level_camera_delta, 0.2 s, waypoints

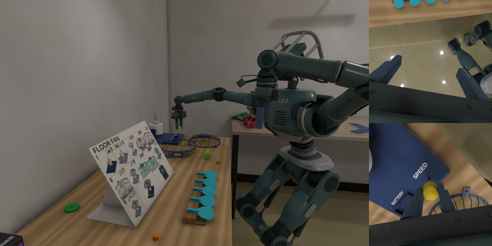R -42 420 1625, 1 100 1, 73 -1 69, 28. L 275 176 759, 0 100 1, 50 0 86, 110. Base. Camera 507, 0 23 97, 100 0 0

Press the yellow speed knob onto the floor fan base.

R497525503500500501472 L500500500 B500500500
